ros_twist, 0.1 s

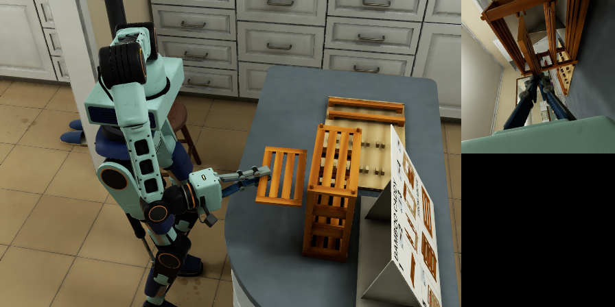R 420 -260 162, 85 53 1, 1 0 -100, 7. Base. Camera 577 -1245 1130, -17 72 -67, 98 20 -4

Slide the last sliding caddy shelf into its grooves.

twist: {linear: {x: 0.020, y: 0.003, z: 0.001}, angular: {x: 0.00, y: 0.00, z: 0.00}}
gripper: {position: 0.000}
cmd_vel: {linear: {x: 0.000, y: 0.000}, angular: {z: 0.00}}
